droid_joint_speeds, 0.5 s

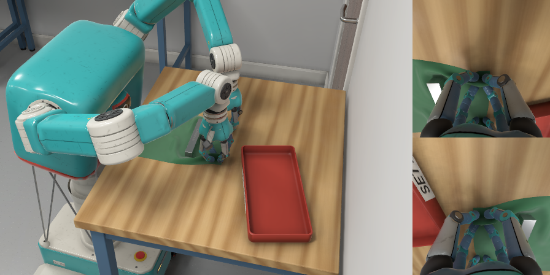R joints 118 51 -89 99 -69 82 112, 477 -116 13, 6 1 -100, -75 66 -4, 17, tips 0 -14 123, 16 0 122, 0 17 122, -15 0 123. L joints 146 26 -125 87 -32 59 104, 468 15 13, 6 0 -100, 66 75 4, 14, tips 0 11 123, 15 0 123, 0 -16 123, -14 0 124. Torso joints 240. Camera 730 -1033 856, -23 74 -64, 95 30 1

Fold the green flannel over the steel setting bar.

[0.00, 0.00, 0.00, 0.01, 0.00, 0.00, 0.01, 1.00, 0.000, 0.012, 0.000, -0.013, 0.000, 0.001, 0.000, -0.013, 0.001, 0.015, 0.000, 0.001, 0.01, 0.00, 0.00, 0.01, 0.00, 0.00, 0.01, 1.00, 0.000, -0.016, 0.000, -0.016, 0.000, -0.001, 0.000, 0.016, -0.001, 0.017, 0.000, 0.000, 0.000]
